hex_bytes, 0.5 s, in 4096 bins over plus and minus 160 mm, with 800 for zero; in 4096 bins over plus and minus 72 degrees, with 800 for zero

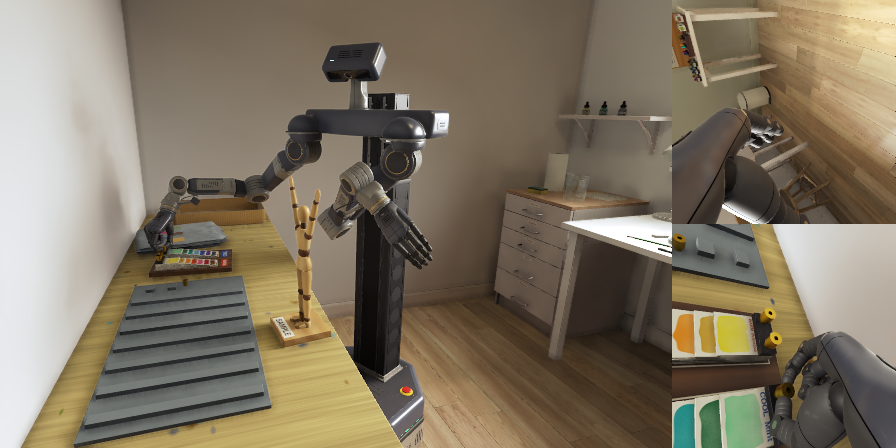R -599 484 1343, 1 100 0, -39 0 -92, 1, tips 16 36 106, 20 61 108, 7 43 69, -10 40 61, -21 40 55. L 204 348 993, 69 65 31, -15 -29 95, 96, tips 15 12 123, 21 -106 124, 4 -106 125, -13 -107 122, -28 -104 102. Base. Camera 533, 0 27 96, 100 -1 0

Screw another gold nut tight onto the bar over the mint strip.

81680080A809801DB9FFF8037BD8277EC8498278008017C980180D7E37FA7FD7E2800800800800800800000800800800800800800800800800800800800800800800800800800
